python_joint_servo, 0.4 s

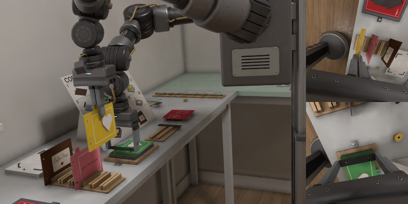R joints 90 -10 -115 81 -65 3 -75, 471 46 51, 0 0 -100, 98 -22 0, 96. L joints 119 32 -121 120 -66 16 71, 456 240 224, -4 1 -100, 97 -22 -4, 1. Torso joints 762. Base. Camera 42 1255 499, 24 -94 -24, -97 -23 -8
right.servo_j([1.569, -0.179, -2.014, 1.419, -1.133, 0.060, -1.312])
right.gripper.move(0.096)
left.servo_j([2.072, 0.563, -2.114, 2.091, -1.153, 0.276, 1.237])
left.gripper.move(0.001)
torso.move(0.762)
base.move(0.000, 0.000, 0.000)

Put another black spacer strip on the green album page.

right.servo_j([1.562, -0.179, -2.019, 1.413, -1.128, 0.057, -1.317])
right.gripper.move(0.092)
left.gripper.move(0.000)
